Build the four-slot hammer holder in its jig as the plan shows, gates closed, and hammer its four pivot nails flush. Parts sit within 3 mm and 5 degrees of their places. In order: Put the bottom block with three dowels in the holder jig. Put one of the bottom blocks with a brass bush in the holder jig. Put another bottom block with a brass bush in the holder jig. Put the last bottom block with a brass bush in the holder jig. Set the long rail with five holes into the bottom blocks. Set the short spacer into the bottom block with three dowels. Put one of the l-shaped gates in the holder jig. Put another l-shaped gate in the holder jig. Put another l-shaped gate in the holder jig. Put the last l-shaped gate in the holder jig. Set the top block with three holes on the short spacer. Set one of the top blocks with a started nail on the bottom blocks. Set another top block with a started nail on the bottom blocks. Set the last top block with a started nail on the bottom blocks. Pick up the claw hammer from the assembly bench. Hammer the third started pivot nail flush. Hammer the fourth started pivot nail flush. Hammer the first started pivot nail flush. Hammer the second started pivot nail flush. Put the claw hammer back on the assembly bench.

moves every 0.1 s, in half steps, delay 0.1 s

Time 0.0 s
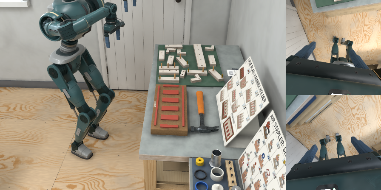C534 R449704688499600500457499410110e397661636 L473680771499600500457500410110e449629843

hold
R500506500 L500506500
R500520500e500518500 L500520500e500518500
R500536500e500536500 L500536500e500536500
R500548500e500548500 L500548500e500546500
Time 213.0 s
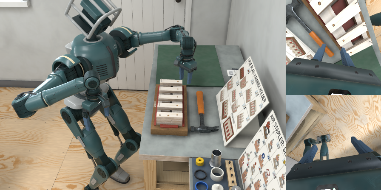C534 R445718516499600500442500418110e375688508 L552721601499600500437499577049e545685674

L548506419500438498500
L550512419498438498500
L550526419498440500500e477496407
L546544423500442500500
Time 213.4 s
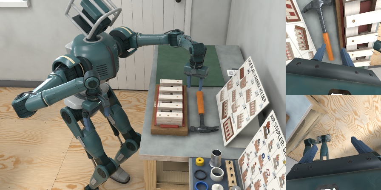C534 R445718516499600500442500418110e375688508 L562723583500600500409499541049e542684656

L538566436500450498500
L527590454500466498500
L517594475498482498500
L507586490
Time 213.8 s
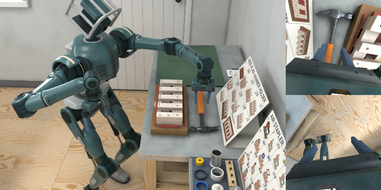C534 R445718516499600500442500418110e375688508 L569739571500600500401500510049e536690637

L502566498
L500544502500500500500
L500524500
hold
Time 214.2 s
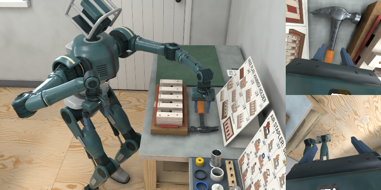C534 R445718516499600500442500418110e375688508 L570749571500600500400500510049e536695638

hold
hold
L502506502
L504516500500498500500
L506530500
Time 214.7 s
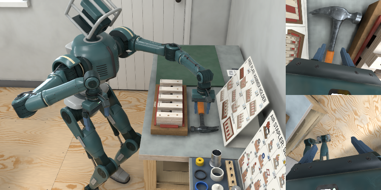C534 R445718516499600500442500418110e375688508 L570750571500600500400500510049e536696638

L504540500500498500500
L502538500
L500530500
L500522500
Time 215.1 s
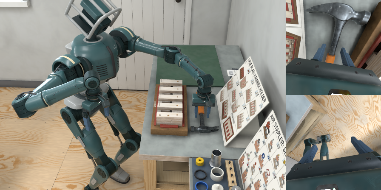C534 R445718516499600500442500418110e375688508 L571757571500600500400500508049e535700637

L500516500
L500508500
hold
L500500500500500500460
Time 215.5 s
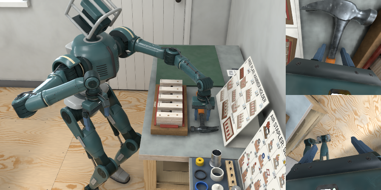C534 R445718516499600500442500418110e375688508 L571761571500600500400500508049e535701636

L500500500500500500460
L500500498500500500460
L500500500500500500464
L500500500
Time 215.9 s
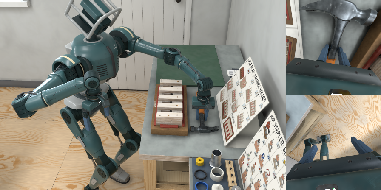C534 R445718516499600500442500418110e375688508 L571761571500600500400500508027e535701636

hold
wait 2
L500490500
L500478500
L500456500e504474502
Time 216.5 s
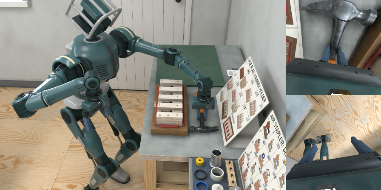C534 R445718516499600500442500418110e375688508 L571761571500600501400500508022e535701636

L500436498e504462506
L500412500e504456506
L500400500e500452502
L500392500e496448498
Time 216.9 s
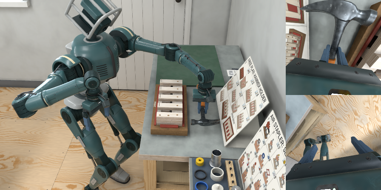C534 R445718516499600500442500418110e375688508 L571747571500600501400500508022e535695637

L498398500e492450492
L498408498e487454491
L498422498e485460491
L500442500e488470493
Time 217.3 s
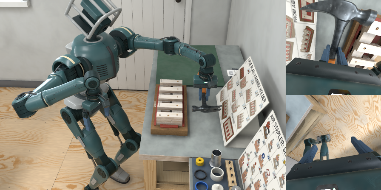C534 R445718516499600500442500418110e375688508 L571725571500600500400500508022e533683634

L500462500e492482492
L500480500e496492496
Le498496502
hold
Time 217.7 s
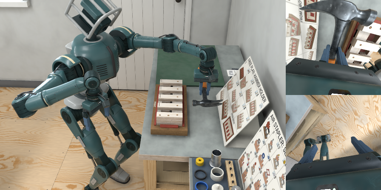C534 R445718516499600500442500418110e375687508 L571721571500600500400500508022e532681633

hold
hold
B499498501
L500494500498500500500 B497495503
L498494500 B495492506
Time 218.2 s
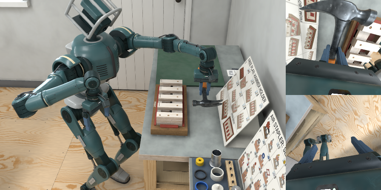C534 R445718516499600500442500418110e375688508 L571721571500600500400500508022e532681633

B492489509
B490485511
B488482513
B487479515
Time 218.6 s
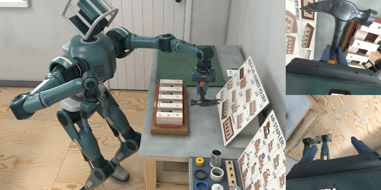C534 R442718514499600500445499417110e372688504 L566721573500600500400500505022e525681634

B485476517
B484473519
B482470521
B480468524
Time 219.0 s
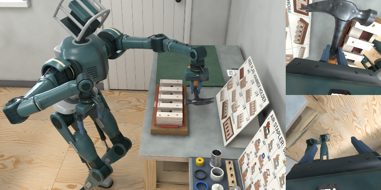C534 R437718510499600500449500414110e368688496 L558721575500600500400500500022e513681634

B479466525
B478465526
B477463527
B476461528
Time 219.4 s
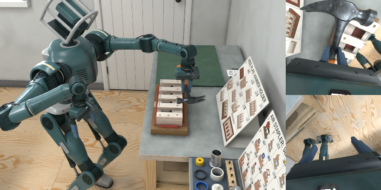C534 R431718505499600500456500410110e362688485 L546721579500600500400500493022e496681634

B476460528
B475459529
B475460529
B475460529
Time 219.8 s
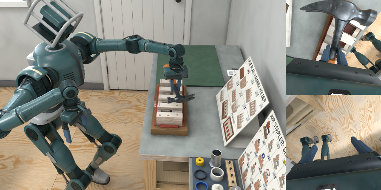C534 R424718498499600500462500407110e358688475 L534721580500600500401500485022e482681633

B475459530
B475459529
B476460528
B476462528
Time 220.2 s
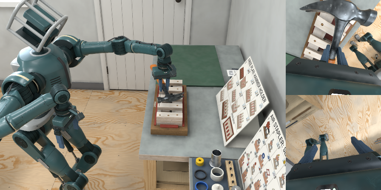C534 R417718491499600500471500404110e354688461 L520721582500600500403500477022e464681630

B477463527
B478465526
B479466524
B480468523
